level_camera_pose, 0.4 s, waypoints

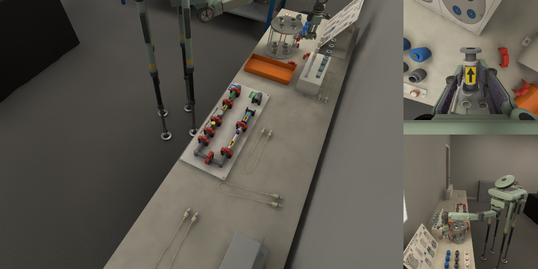R 692 972 1507, 0 100 0, -5 0 -100, 29. Base. Camera 1080, 0 81 59, 100 1 0
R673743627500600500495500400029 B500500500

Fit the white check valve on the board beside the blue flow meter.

R669737602501600501515500401001
